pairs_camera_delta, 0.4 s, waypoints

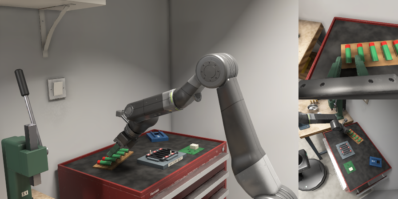R -150 216 1291, -62 69 37, 35 -17 92, 33. Base. Camera 492, -3 -99 -17

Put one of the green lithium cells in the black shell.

position x=-18 y=+35 z=+13 rotation rx=+0.0 ry=+0.0 rz=-0.1 | base forward=+0 left=+0 turn_left=+0.0
